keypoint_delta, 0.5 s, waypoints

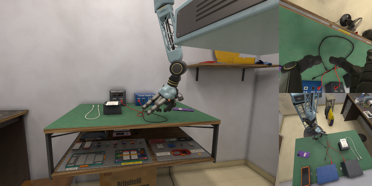R 144 209 763, -24 94 25, -87 -10 -48, 20, tips 0 -23 158, 30 124 157, 0 20 160, -30 124 158. Camera 1076, 0 12 99, 100 -1 0

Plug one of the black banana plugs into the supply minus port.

R431499615499501496501503478t500500500i500500500m500500500r500502499
